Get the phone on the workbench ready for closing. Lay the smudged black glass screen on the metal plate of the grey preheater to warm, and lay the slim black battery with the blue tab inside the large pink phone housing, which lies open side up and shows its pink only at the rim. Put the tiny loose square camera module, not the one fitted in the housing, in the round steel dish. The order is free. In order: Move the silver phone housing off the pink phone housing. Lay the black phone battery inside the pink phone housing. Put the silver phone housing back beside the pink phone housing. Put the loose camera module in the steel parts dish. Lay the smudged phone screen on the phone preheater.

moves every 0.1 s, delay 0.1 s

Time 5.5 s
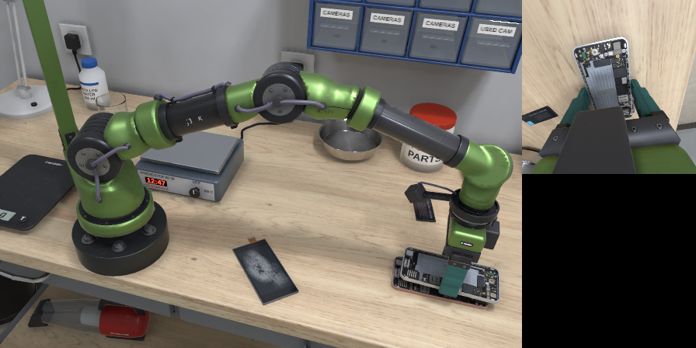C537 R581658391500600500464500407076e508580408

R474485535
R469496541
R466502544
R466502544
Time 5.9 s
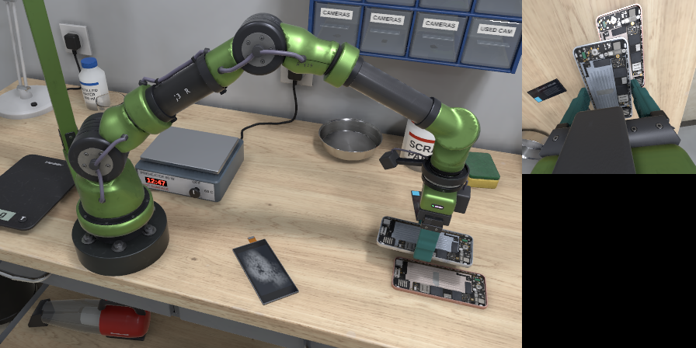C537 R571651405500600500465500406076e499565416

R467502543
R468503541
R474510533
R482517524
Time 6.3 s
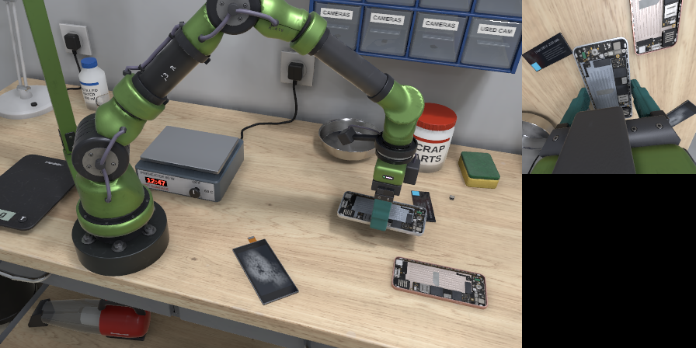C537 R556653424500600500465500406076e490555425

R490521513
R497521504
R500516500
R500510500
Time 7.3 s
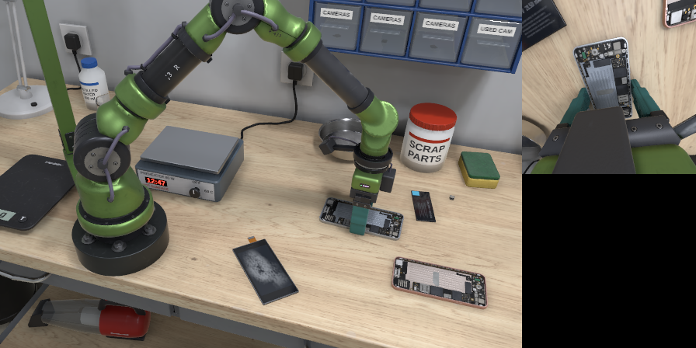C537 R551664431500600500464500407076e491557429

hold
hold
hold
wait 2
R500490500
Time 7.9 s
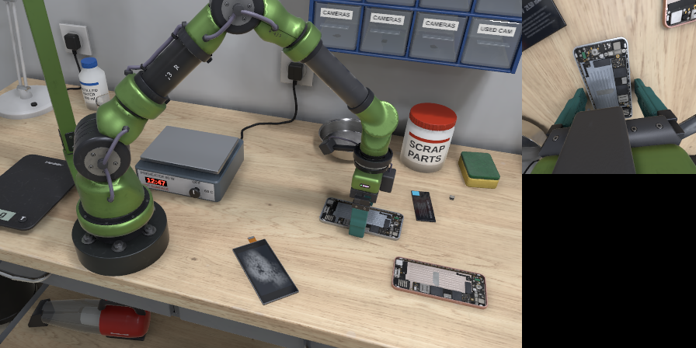C537 R551664431500600500464500407089e491557429

R501480500500501500497
R508476502500506500500
R514477504500514500500
R520485506499524500490
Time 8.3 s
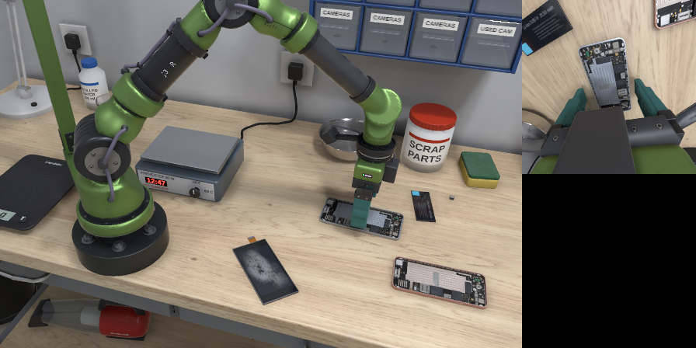C537 R552657431500600500461500408089e489555429

R525494508500531500486
R528499509500534500500
R529500509500534500493
R529501509500534499500
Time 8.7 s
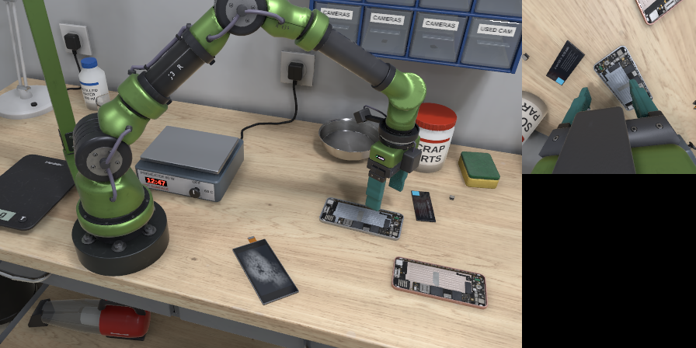C537 R563653435499600500425500433072e494561433

R529501509500534499494
R528500509500532500500
R526500508500530500496
R522500507500525499500
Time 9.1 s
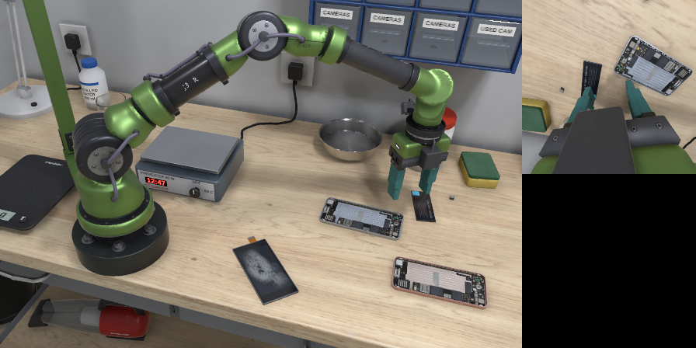C537 R576653438499600500402499479059e501574437

R517500506500519499500
R512500504500514499500
R508500501500509499500
R504500501500504500500
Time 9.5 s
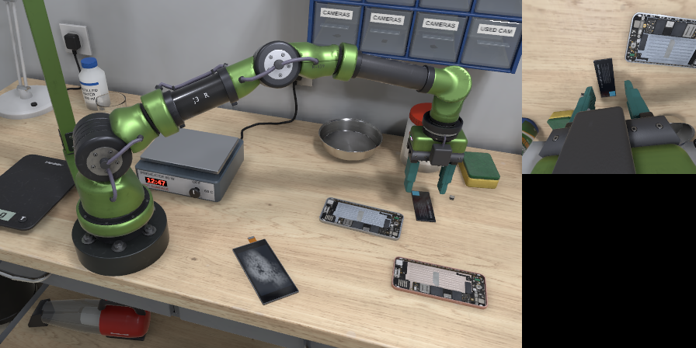C537 R584653441500600500401500511055e507585436

hold
R501500500
hold
hold
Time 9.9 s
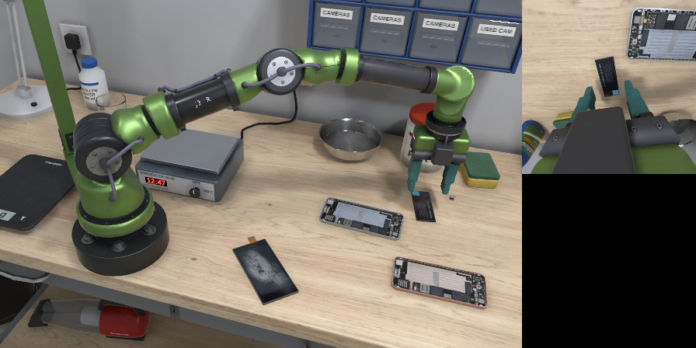C537 R585653441500600500401500514055e508587436

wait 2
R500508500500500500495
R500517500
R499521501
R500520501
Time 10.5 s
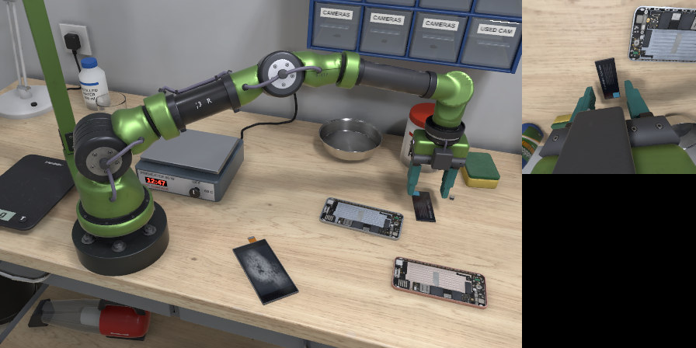C537 R585656441500600500401500514055e508588436

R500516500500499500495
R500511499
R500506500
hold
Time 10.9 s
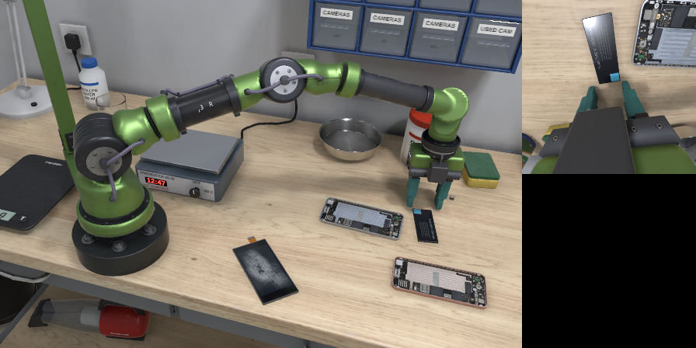C537 R585664441499600500401500513047e509591436

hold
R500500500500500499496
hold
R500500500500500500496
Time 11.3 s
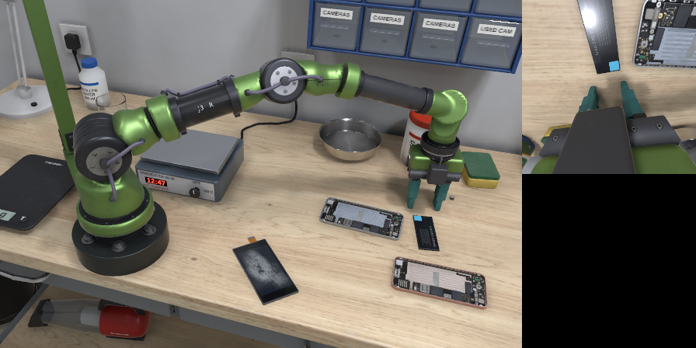C537 R585664441500600500401500513043e509591437

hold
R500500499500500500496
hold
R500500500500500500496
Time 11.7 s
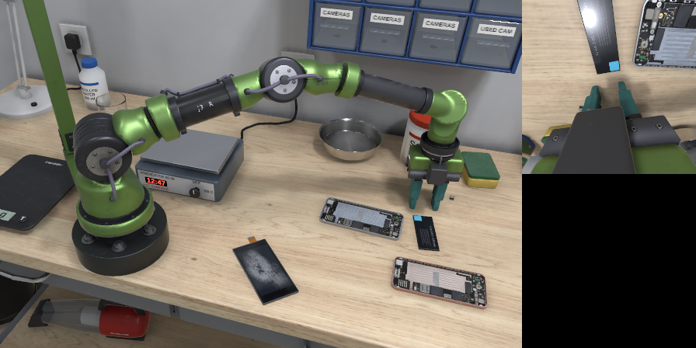C537 R585664441500600500401500513035e509591437

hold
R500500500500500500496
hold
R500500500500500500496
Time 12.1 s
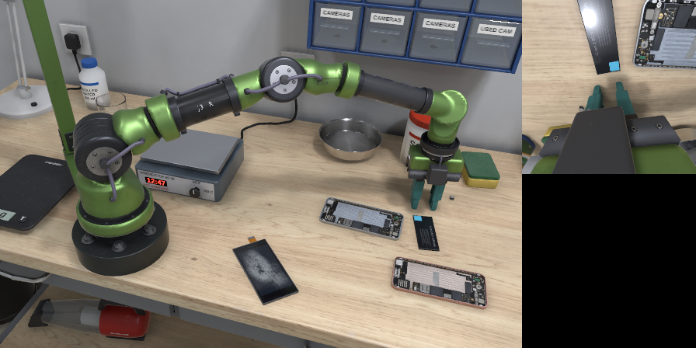C537 R585664441500600500401500513027e508591437

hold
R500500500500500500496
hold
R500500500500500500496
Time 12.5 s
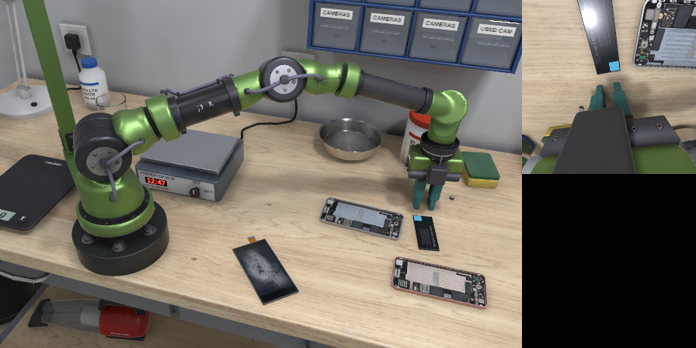C537 R585664441500600500401500513019e508591437

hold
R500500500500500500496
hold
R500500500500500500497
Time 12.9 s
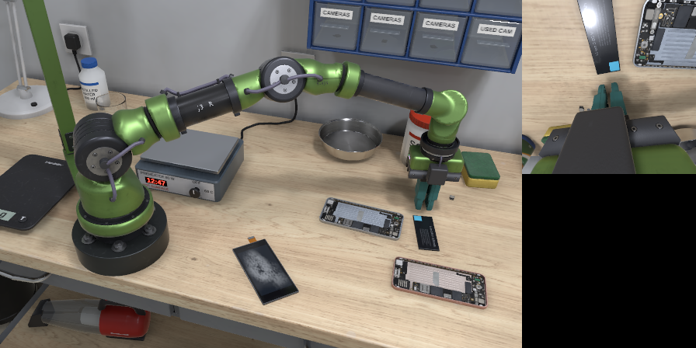C537 R585664441500600500401500513011e508591437

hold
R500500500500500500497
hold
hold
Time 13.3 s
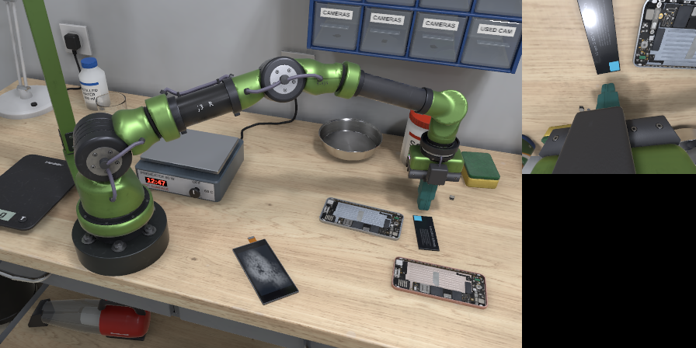C537 R585664441500600500401500513000e508591437

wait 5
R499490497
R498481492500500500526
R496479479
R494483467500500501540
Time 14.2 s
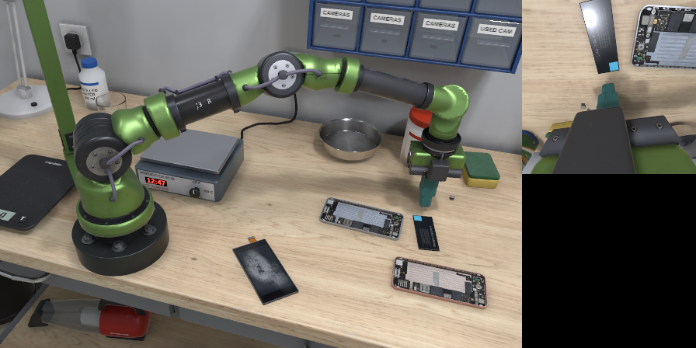C537 R584661440500600500401500513000e508588436

R493487464500500501540
R494491468500501500540
R496494478500500500530
R497497486500500500500
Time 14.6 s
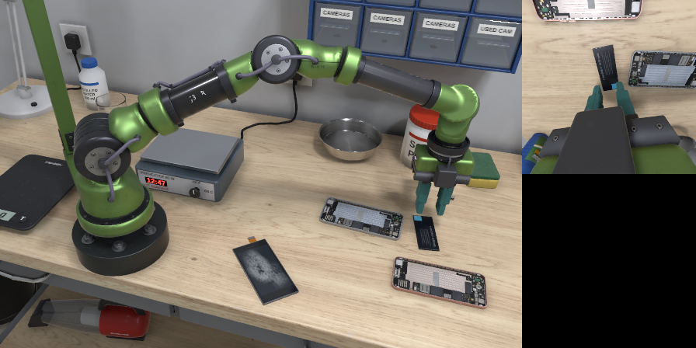C537 R581654425500600500401500514035e506579431

R498499493
hold
hold
R500500500
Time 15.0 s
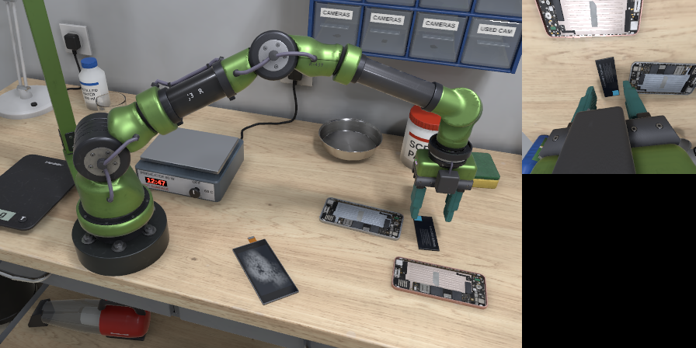C537 R580653421500600500401500514050e505577430

R500501500
R500508500
R500517500
R500520501
R501519501
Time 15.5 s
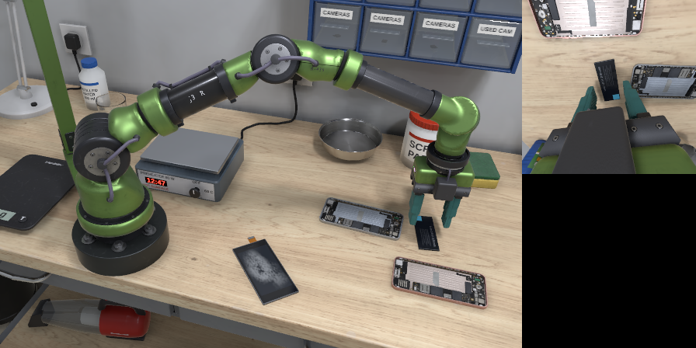C537 R580657421500600500401500514050e506579430

R500516500
R500511499
R500506500
hold
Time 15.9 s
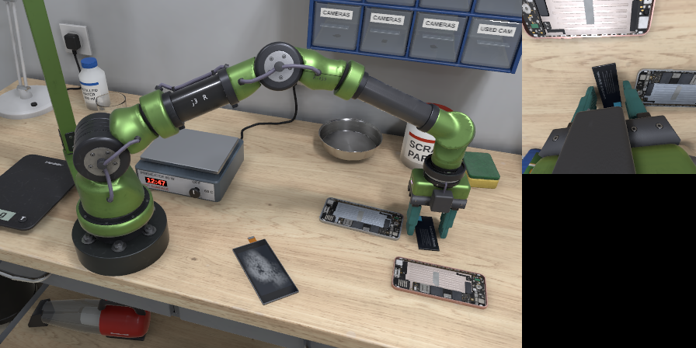C537 R581664421500600500401500514050e507582430

hold
R500500500500499500496
hold
R500500500500500500500
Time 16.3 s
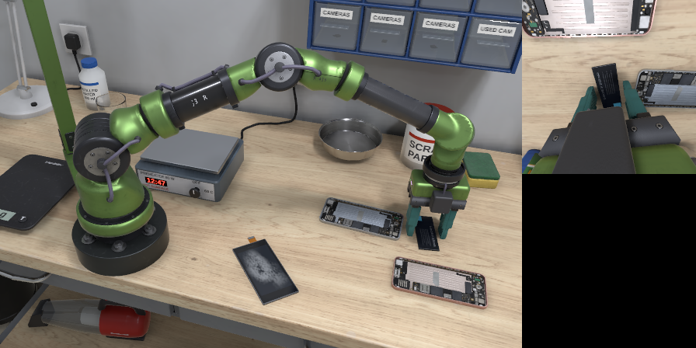C537 R581664421500600500401500513050e507582430

hold
R500500500500500500496
hold
R500500500500500500496
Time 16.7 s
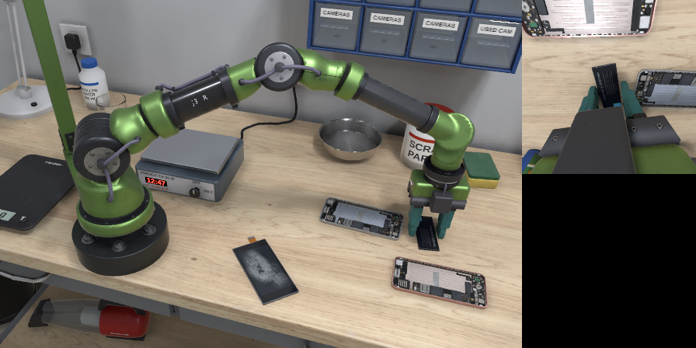C537 R581664421500600500401500513043e507582430

hold
R500500500500500500496
hold
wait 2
R500489500500500500496
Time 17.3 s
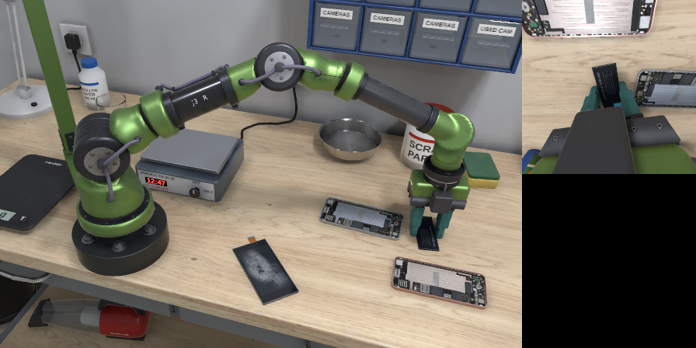C537 R581664421500600500401500513038e507582430

R500478498500499500500
R499475493500492500500
R498477486500483500500
R498484482500474500500
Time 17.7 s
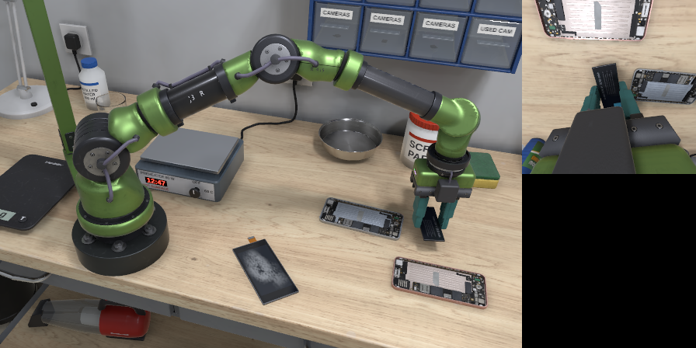C537 R580656419500600500400500504037e506578429

R498492479500467501500
R498497476500464501500
R497498475500464500500
R497498475500464500500
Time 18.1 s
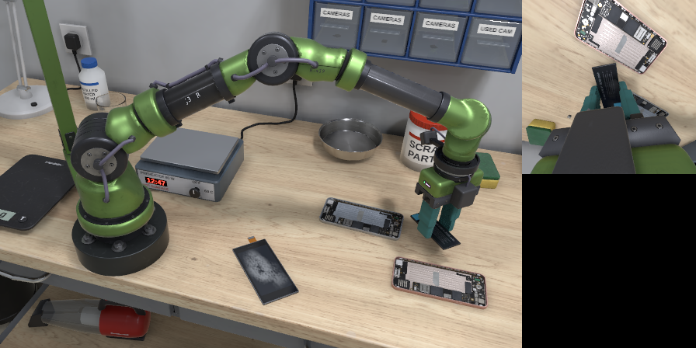C537 R579652409500600500410500456037e505575422

R498498475500464500500
R497499476500464500500
R497501477500465500500
R498507481500471500500
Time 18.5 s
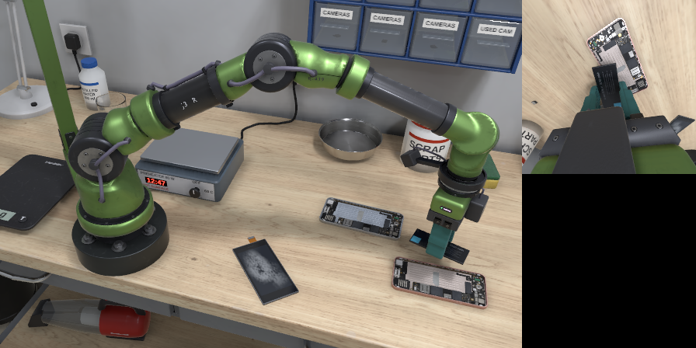C537 R578652398500600500447500415037e504573414

R499514486500480500500
R499519492500489500500
R499521497
R500517500
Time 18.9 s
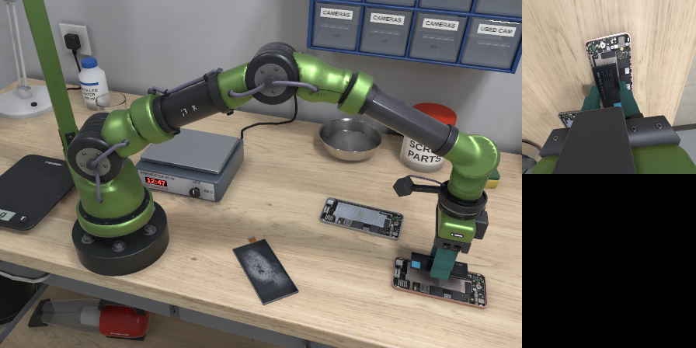C537 R577658393500600500471500404037e505575409

R500511501
R500505501
hold
hold
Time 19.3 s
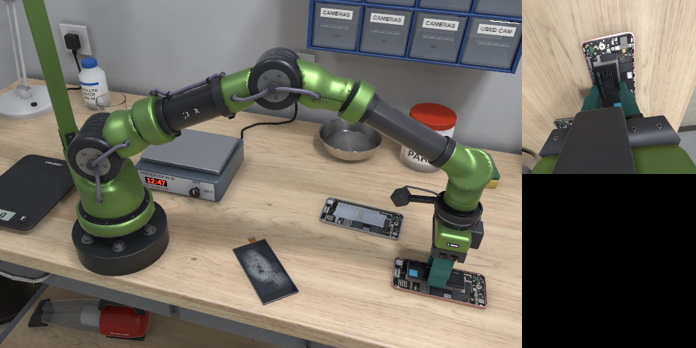C537 R577662393500600500471500404037e506577409

hold
R500499499500500500513
hold
R500500500
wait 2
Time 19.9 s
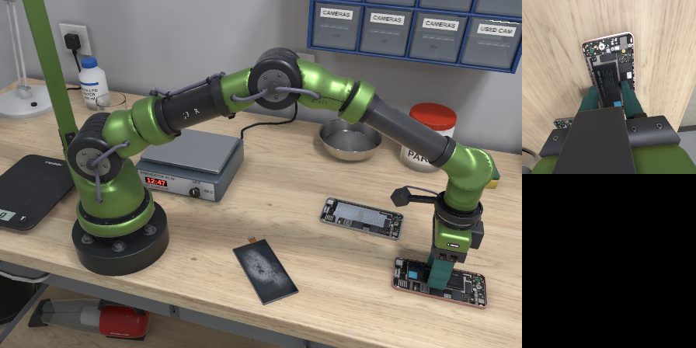C537 R577662393500600500471500404050e506577409

hold
hold
hold
R500489500
R498478503500500500509
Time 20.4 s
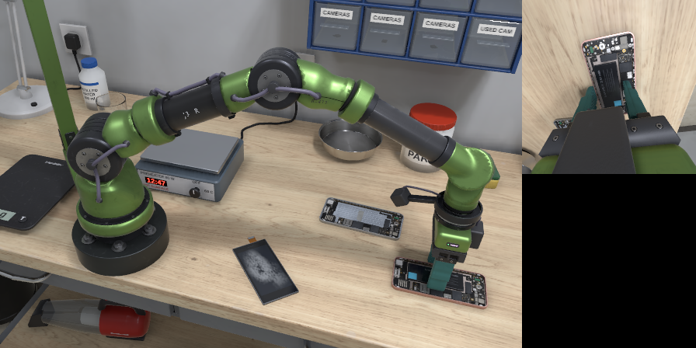C537 R577662393500600500471500404050e506577409

R490474515
R480478529500502500521
R472488540
R467498545500502500525
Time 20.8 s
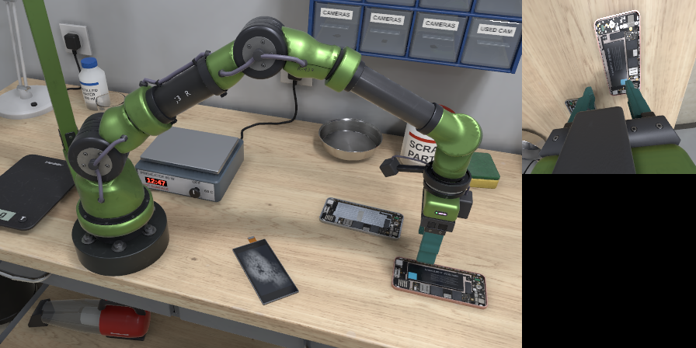C537 R571652402500600500469500405066e501567413

R467502546500503501500
R469502544500502501507
R473502537500502500500
R478502530
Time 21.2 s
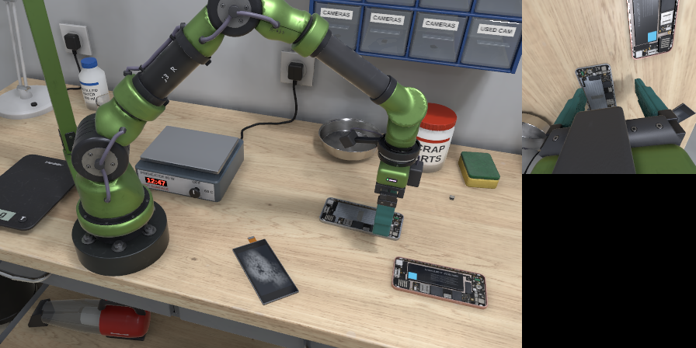C537 R557652422500600500467500406091e491556423

R485501521
R490500513500501501500
R495500506
hold
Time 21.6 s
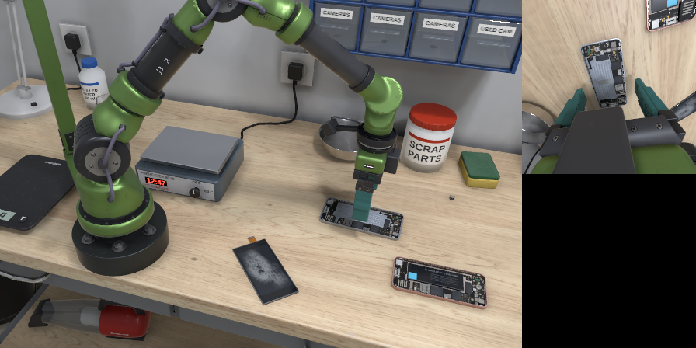C537 R551653431500600500465500406091e486552428

hold
R501509500
R501518501500500500496
R500521500
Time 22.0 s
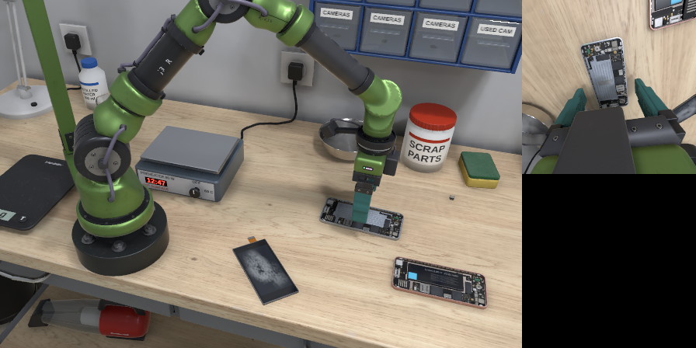C537 R551655431500600500465500406091e487553428

R500519500
R500516500
R499511500
R499506500
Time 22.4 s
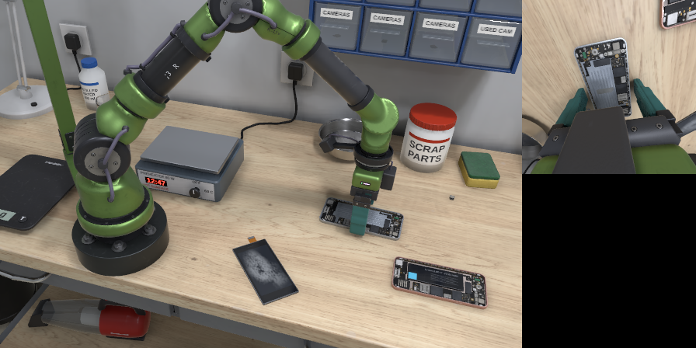C537 R551663431500600500465500406087e491556429

hold
hold
R500499500500500500493
hold
R501500500500500500493
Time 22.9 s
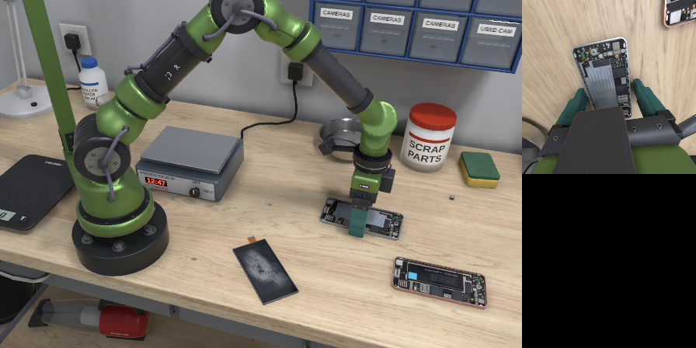C537 R551664431500600500464500407087e491557429

hold
R500500500500500500493
hold
R500500500500500500493
hold
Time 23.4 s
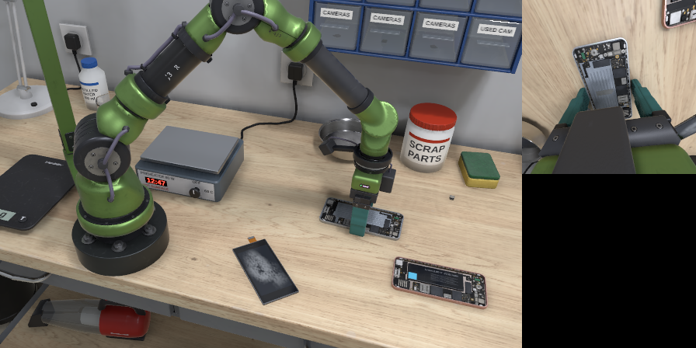C537 R551664431500600500464500407080e491557429

R500500500500500500493
hold
R500500500500500500493
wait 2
R500490500
R501479498
R509474489
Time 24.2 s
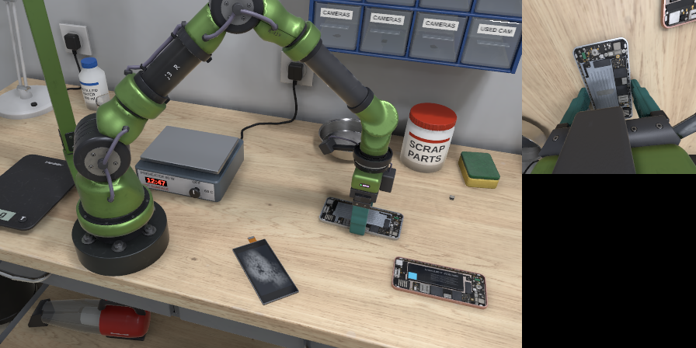C537 R551662431500600500464500407076e491556429

R518474477
R526483466
R531494459
R533498456
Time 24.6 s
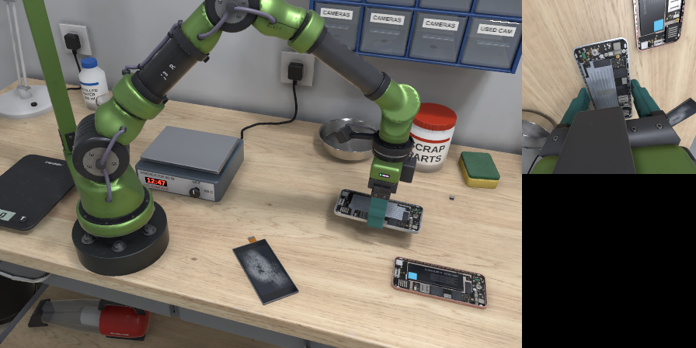C537 R558652421500600500464500407076e491556424

R534498456
R534498456
R532500458
R526507466
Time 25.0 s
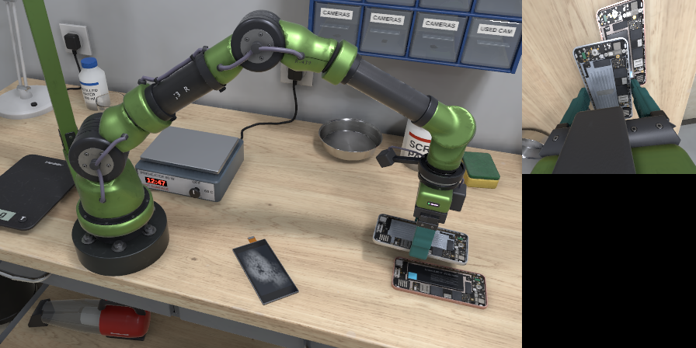C537 R573652402499600500464500407076e501567415

R519515476500499499500
R511519487
R504520496
R501516501
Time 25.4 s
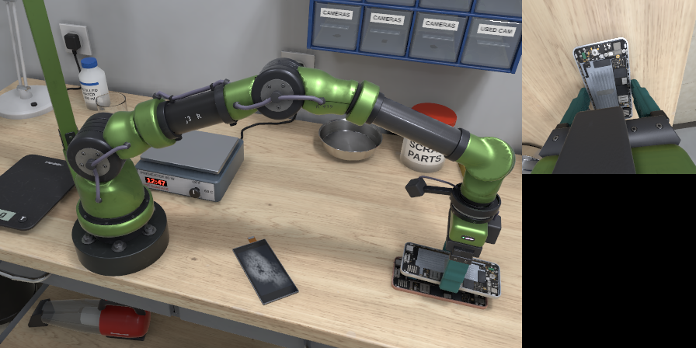C537 R581657390500600500465500406076e508581407

R500510501
hold
R500501500
hold
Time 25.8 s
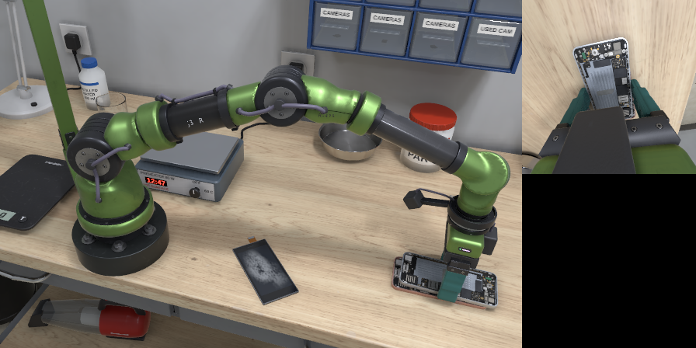C537 R581662390500600500465500406076e509583407

hold
R500500500500500500513
hold
hold
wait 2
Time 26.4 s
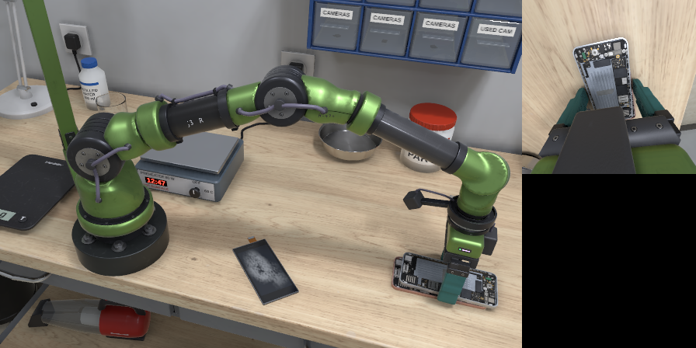C537 R581662390500600500465500406089e509583407

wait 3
R500489500
R501478503500501499490
R506475517499501496500
R510478533497501493477
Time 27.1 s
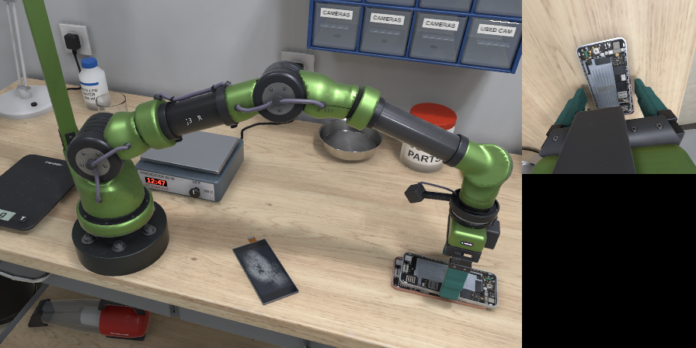C537 R581657391501600500465500406089e508580408

R514488546496501491500
R516498553496502489482
R517502556496502488500
R518501555495502488487
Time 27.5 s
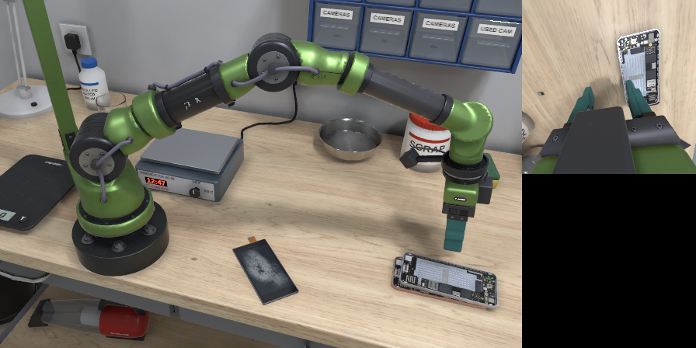C537 R587652409514599494463500407053e505574420

R517502554495502489500
R515502551496501489493
R513501543497501491500
R511500534497501493496
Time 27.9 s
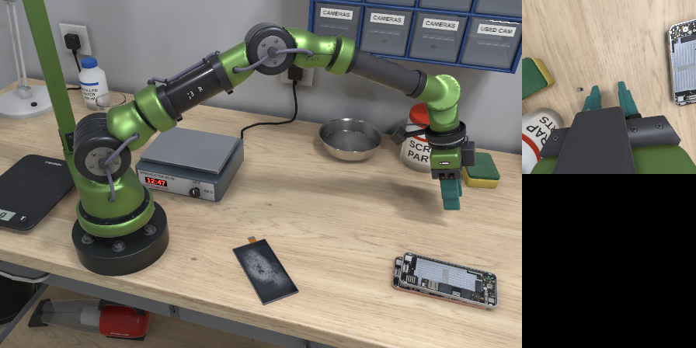C537 R595653433531594487460500408033e503576435

R508500524498501494500
R505500515499500496500
R502501507
hold
